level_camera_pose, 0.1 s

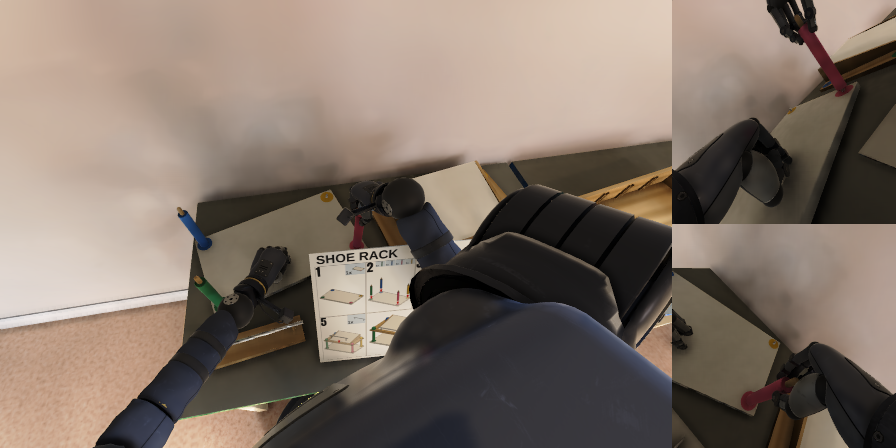R 58 597 419, -2 100 3, -39 -4 92, 16, tips 15 32 124, 20 62 125, 4 62 125, -13 57 122, -27 60 110. L -135 738 365, 16 87 47, -29 49 -82, 0, tips 21 -44 80, 17 -50 125, 6 -43 74, -10 -40 66, -22 -38 60. Base. Head -40 56. Camera 767, 0 83 55, 100 0 0
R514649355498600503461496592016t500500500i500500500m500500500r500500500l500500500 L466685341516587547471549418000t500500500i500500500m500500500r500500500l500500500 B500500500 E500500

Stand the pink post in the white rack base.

R514650355498600503461497592001t502517495i499488496m501493497 L466688340515588545471547417000t501499501i504518492r500501500
